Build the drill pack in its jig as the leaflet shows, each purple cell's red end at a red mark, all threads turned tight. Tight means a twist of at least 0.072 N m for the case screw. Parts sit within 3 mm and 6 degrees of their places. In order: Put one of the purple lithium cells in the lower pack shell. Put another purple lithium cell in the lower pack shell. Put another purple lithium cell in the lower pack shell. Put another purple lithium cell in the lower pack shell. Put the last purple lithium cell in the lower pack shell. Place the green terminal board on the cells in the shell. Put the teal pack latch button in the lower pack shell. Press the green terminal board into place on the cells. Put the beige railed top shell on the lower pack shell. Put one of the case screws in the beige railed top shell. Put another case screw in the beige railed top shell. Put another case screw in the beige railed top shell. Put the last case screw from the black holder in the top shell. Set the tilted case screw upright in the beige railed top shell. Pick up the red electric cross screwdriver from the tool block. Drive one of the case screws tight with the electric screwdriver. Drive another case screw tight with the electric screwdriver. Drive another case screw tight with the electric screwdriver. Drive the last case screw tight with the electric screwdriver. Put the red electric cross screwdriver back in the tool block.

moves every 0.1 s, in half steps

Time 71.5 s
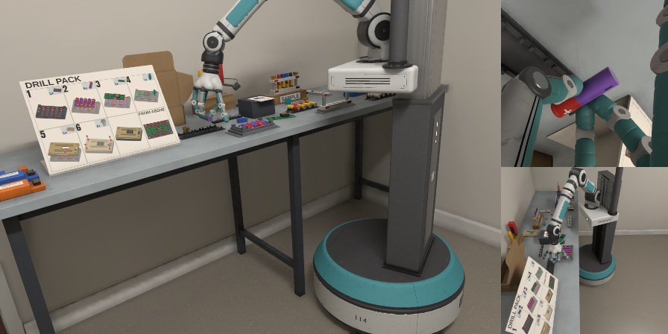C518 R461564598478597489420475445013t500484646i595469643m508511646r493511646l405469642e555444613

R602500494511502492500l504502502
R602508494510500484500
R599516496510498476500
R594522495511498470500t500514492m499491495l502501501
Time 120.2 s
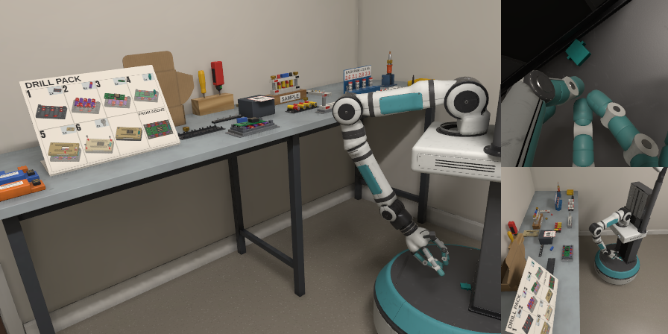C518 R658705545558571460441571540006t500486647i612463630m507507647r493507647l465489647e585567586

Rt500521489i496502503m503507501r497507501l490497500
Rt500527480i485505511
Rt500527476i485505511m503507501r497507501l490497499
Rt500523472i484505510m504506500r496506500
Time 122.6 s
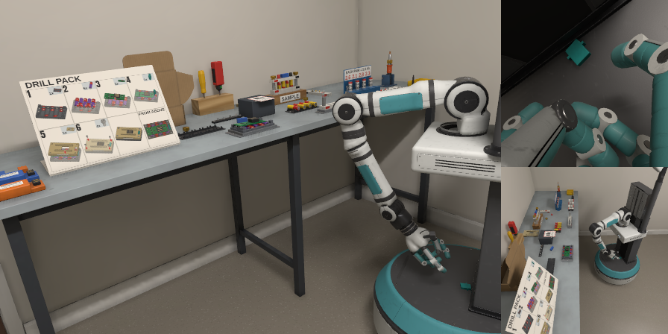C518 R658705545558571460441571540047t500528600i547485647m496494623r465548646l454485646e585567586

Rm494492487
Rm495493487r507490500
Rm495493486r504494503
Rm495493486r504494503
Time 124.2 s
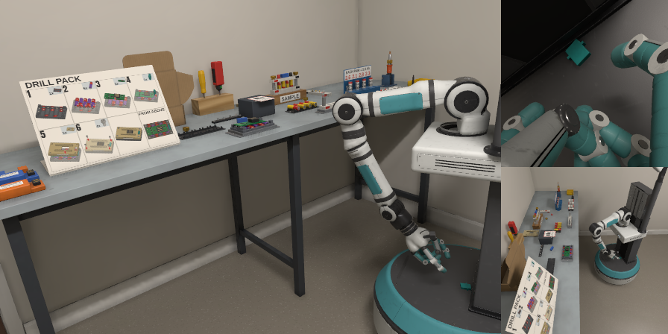C518 R658705545558571460441571540016t500529596i547485647m493490616r497505632l454485646e585567586

Rm506508512r492511509
Rm507509512r491512508
Rm507509512r491513507
Rm507510511r491513506
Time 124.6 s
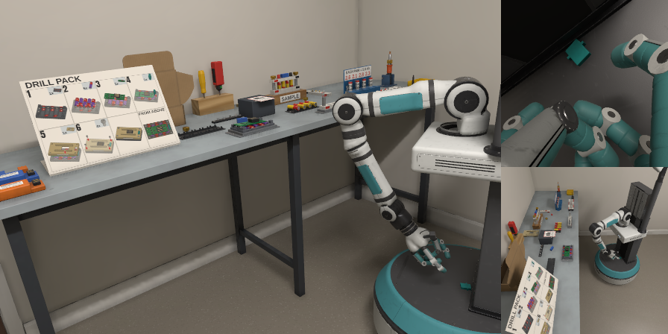C518 R658705545558571460441571540019t500528600i547485647m500499629r486519642l454485646e585567586

Rm508511510r491513505
Rm508511510r491512504
Rm509512509r492512503
Rm509512508r492511501
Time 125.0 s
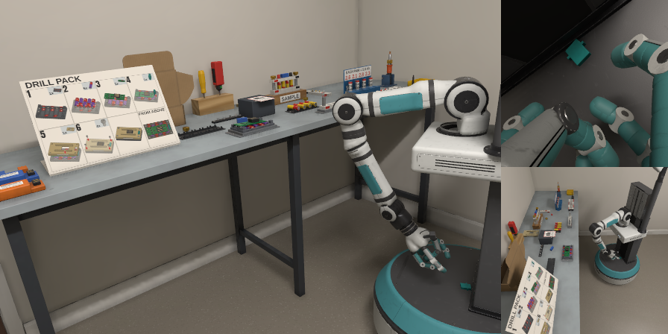C518 R658705545558571460441571540040t500528600i547485647m509512641r476534647l454485646e585567586

Rm508511505r493510500
Rm507510504r494508500
Rm507510503r496505500
Rt500496511m507510502
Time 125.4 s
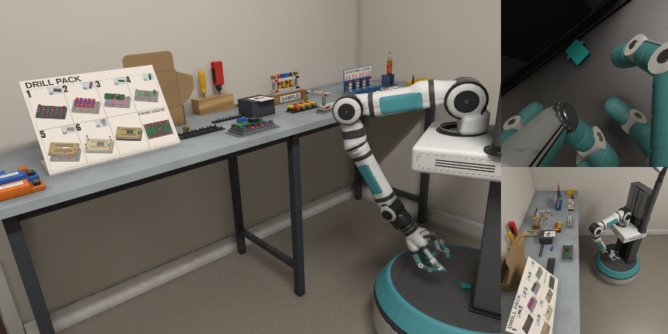C518 R658705545558571460441571540057t500528600i547485647m517524646r469542647l454485646e585567586

Rt500484529m507510501
Rt500482530m507509501
Rt500486516m507510501
Rt500486508m507510501
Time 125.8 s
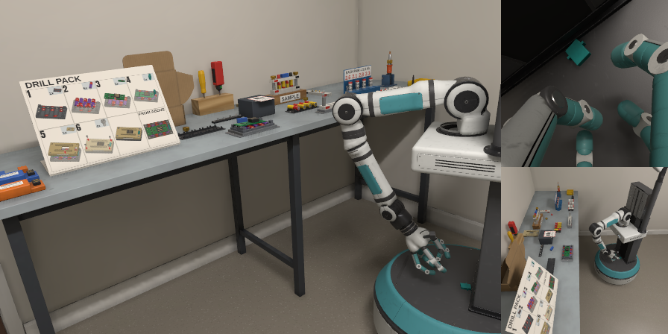C518 R658705545558571460441571540056t500511629i547485647m525535647r469543647l454485646e585567586

Rt500486507m507510500
Rt500486507
Rt500488504
Rt500488504
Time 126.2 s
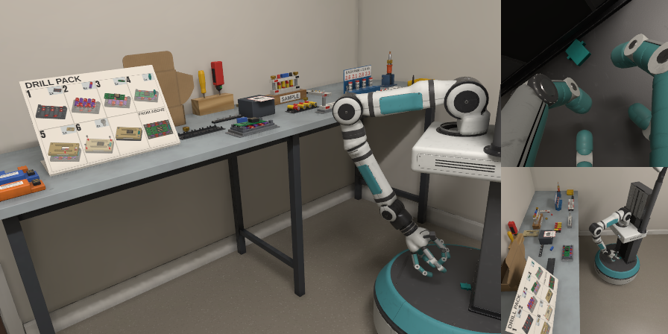C518 R658705545558571460441571540058t500495635i547485647m531543647r469543647l454485646e585567586

Rt500488503
Rt500488503
Rt500488502
Rt500477507
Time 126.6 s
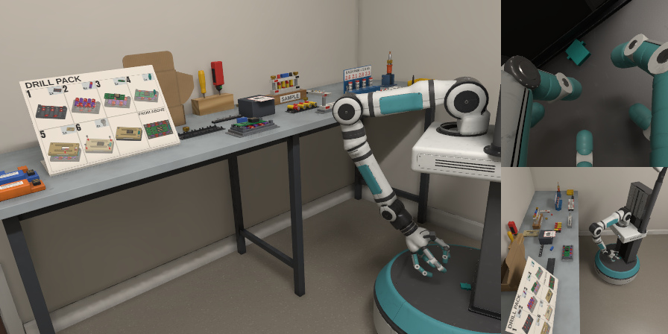C518 R658705545558571460441571540068t500480640i547485647m531543647r469543647l454485646e585567586

Rt500475508m494491500
Rt500475506m496494503
Rt500484502m496494503
Rm490486496
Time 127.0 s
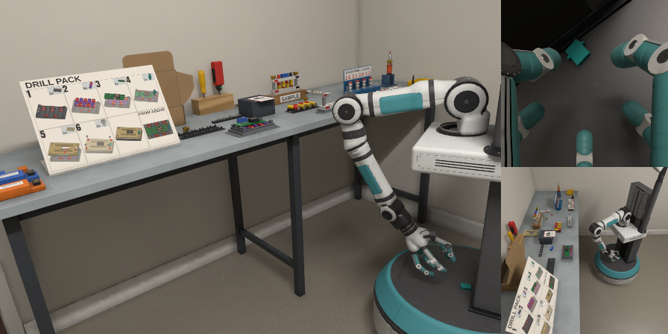C518 R658705545558571460441571540082t500453647i547485647m527537649r469543647l454485646e585567586

Rm490486496
Rm490486496
Rm490487494
Rm491487493
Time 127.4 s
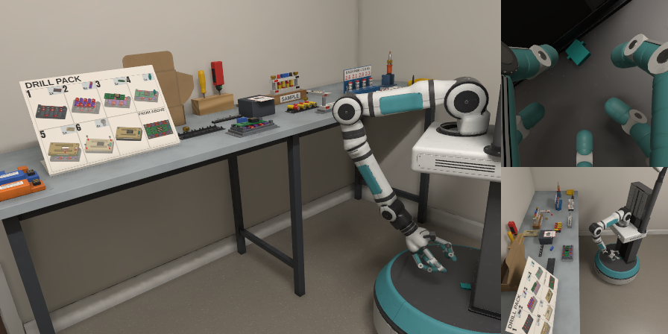C518 R658705545558571460441571540068t500451647i547485647m515520643r469543647l454485646e585567586

Rm491488493
Rm491488492
Rm492489491
Rm492489490
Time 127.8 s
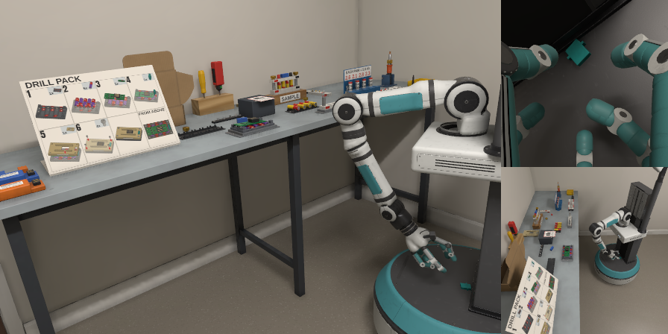C518 R658705545558571460441571540057t500451647i547485647m504506633r469543647l454485646e585567586

Rm493490490
Rm493491489r506492500
Rm493491488r504494503
Rm494492488r504494503
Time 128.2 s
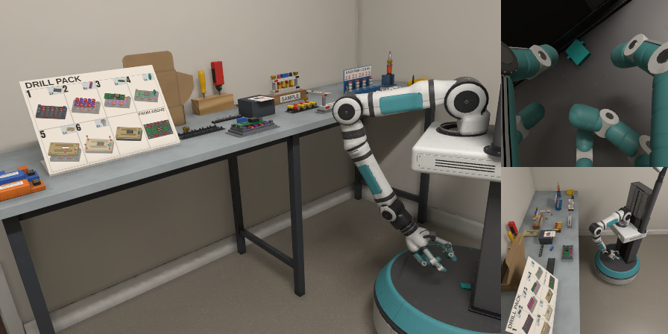C518 R658705545558571460441571540052t500451647i547485647m496495621r472538648l454485646e585567586

Rm495492487r510486496
Rm495493487r510486496
Rm496494487r510486496
Rm496495487r509487494
